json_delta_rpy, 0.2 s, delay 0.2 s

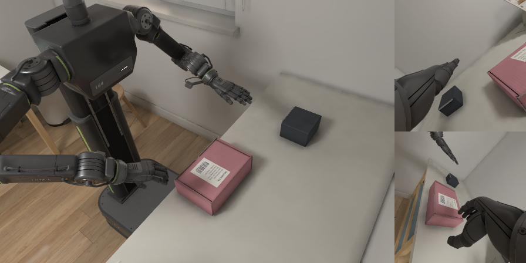R 467 -198 970, 14 20 -97, 55 80 24, 53, tips 12 7 104, 18 72 105, 3 72 105, -10 72 102, -23 74 92. L 484 199 969, 40 -5 -91, -91 3 -40, 25, tips 47 -87 62, 22 -121 81, 4 -129 85, -15 -122 82, -34 -103 72. Base. Camera 920 -484 1665, -47 53 -71, 80 59 -9

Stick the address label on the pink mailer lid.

{"right": {"position": {"x": 0.1, "y": -0.4, "z": -0.1}}, "left": {"position": {"x": 0.1, "y": -0.4, "z": 0.1}, "grip": 0.32, "thumb": {"thumb_x": -1.7, "thumb_y": -0.3, "thumb_z": 0.1}}}
